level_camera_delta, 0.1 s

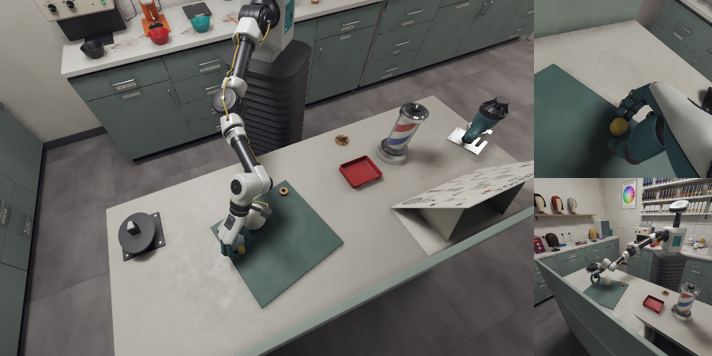R -114 798 278, 18 97 -17, -70 0 -72, 35, tips 15 22 124, 24 72 125, 6 72 125, -10 40 66, -22 39 60. Base. Camera 841, -3 82 57, 100 4 0

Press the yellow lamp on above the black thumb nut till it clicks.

R499501499500501500492t500504500i500496500m500496499r500500499l500500500 B500500500
